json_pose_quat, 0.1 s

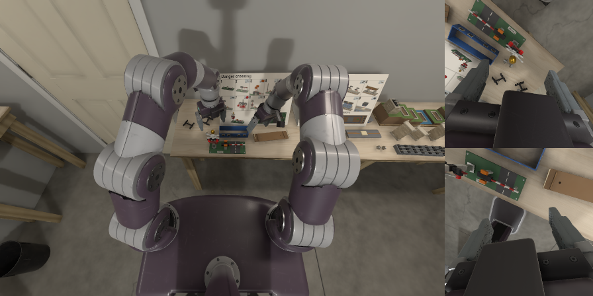R 507 -169 204, 0 24 -97, 51 -83 -21, 94. L 477 45 270, -2 0 -100, -46 89 1, 94. Base. Head 0 60. Camera 10 -1 867, 49 0 -87, 0 -100 0
{"right": {"position": [0.507, -0.169, 0.204], "rotation": [0.119, -0.957, -0.263, -0.031], "gripper": 0.094}, "left": {"position": [0.477, 0.045, 0.270], "rotation": [0.008, 0.234, -0.972, -0.003], "gripper": 0.094}, "base": [0.000, 0.000, 0.000], "head": [0.001, 1.051]}

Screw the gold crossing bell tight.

{"done": true}
